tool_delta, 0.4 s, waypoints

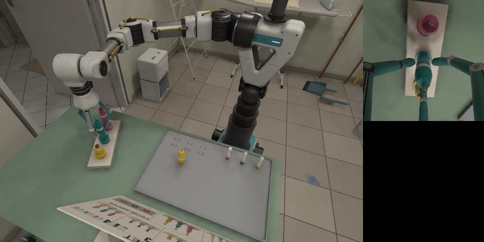R -326 611 534, 1 100 1, 93 -1 -37, 36, tips 0 -25 199, 22 12 199, -21 12 199. Base. Camera 704, 1 72 69, 100 -1 0

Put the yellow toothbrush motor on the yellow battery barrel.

R501500459500500500507t500496500i503502500m496502500 B500500500
